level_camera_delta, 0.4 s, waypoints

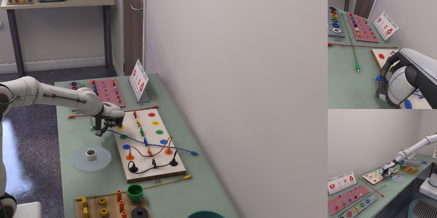R -213 964 1338, -3 99 11, 51 -8 86, 0, tips 25 52 154, 29 78 156, 9 64 89, -14 60 80, -31 60 72. Base. Camera 1002, 2 53 85, 100 -4 0

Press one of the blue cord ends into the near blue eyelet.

R508494492494510494501t502513493i500487492m500500500r500500500l501499500 B500500500
